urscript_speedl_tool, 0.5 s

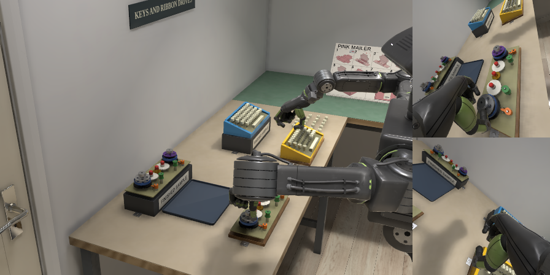R 310 687 1596, 0 100 1, -92 -1 40, 18, tips 17 24 107, 17 71 108, 6 44 74, -10 40 66, -22 39 59. L 128 799 1202, 0 100 1, 28 1 -96, 21, tips 17 -22 106, 17 -72 108, 7 -44 74, -10 -40 66, -22 -39 60. Base. Camera 1687, 0 41 91, 100 0 0

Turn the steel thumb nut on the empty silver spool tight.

speedl(in_tool([0.000, 0.000, 0.000, 0.00, 0.00, 0.00]), a=5) # right
rq_move(205) # right
set_thumb([0.000, 0.000, 0.000]) # right
set_index([0.000, 0.000, 0.000]) # right
set_middle([0.000, 0.000, 0.000]) # right
set_ring([0.000, 0.000, 0.000]) # right
set_little([0.000, 0.000, 0.000]) # right
speedl(in_tool([-0.001, 0.002, 0.000, 0.00, 0.01, 0.08]), a=5) # left
rq_move(219) # left
set_thumb([0.002, -0.010, 0.000]) # left
set_index([0.001, 0.011, 0.001]) # left
set_middle([0.000, 0.000, 0.000]) # left
set_ring([0.000, 0.000, 0.000]) # left
set_little([0.000, 0.000, 0.000]) # left
set_base([0.000, 0.000, 0.000])
